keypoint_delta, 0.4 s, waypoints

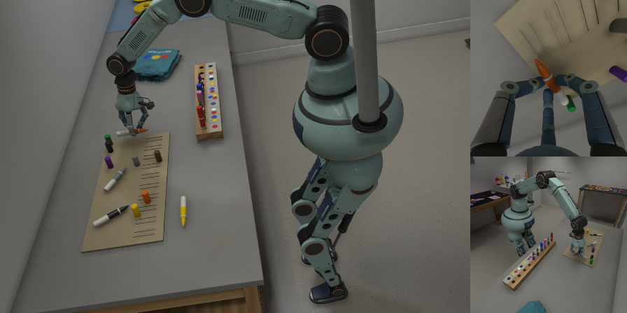R -473 885 1260, -11 99 -6, -84 -12 -54, 17, tips 0 -15 146, 18 11 147, -12 6 144. Base. Camera 1720, -9 64 76, 99 13 0

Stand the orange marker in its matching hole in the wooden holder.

R535471595497487421516490454t501506497i487491493m507500497 B500500500
